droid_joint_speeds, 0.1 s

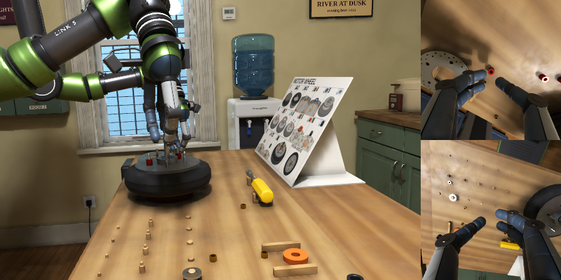R joints -7 0 120 -39 -105 -118, 456 -237 194, -1 3 -100, -34 94 3, 16, tips 0 -17 146, 12 16 147, -12 16 146. L joints 14 -2 101 35 -87 109, 468 258 71, -3 5 -100, 51 -86 -5, 15, tips 0 16 144, 12 -15 145, -12 -16 145. Torso joints 777. Base. Camera 486 -800 284, 7 98 -18, 100 -8 -4

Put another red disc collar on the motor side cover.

[0.61, -0.01, -0.03, 0.14, 0.26, -0.25, 0.88, 0.000, 0.000, 0.000, 0.000, 0.000, 0.000, 0.000, 0.000, 0.000, 0.00, 0.00, 0.00, 0.00, 0.00, 0.00, 0.82, 0.000, -0.007, -0.012, 0.000, 0.000, 0.000, 0.000, 0.000, 0.000, 0.000, 0.000, 0.000, 0.00]
